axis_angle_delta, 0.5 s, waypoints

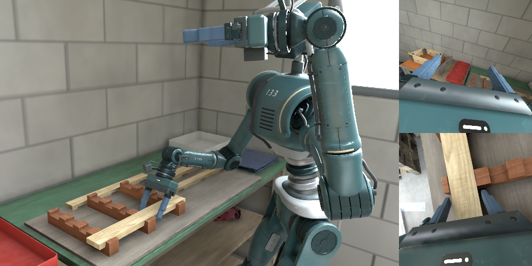R 487 -18 57, 35 41 -84, 76 -65 0, 72. L 372 440 637, 90 -43 -12, -44 -90 -5, 110. Base. Camera 434 1098 637, -9 -96 -26, -100 8 4

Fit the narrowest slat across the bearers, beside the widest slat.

right position: -1.0 -1.8 3.2; gripper: 5.0
left position: 0.0 0.0 0.0
base: 0.0 0.0 0.0
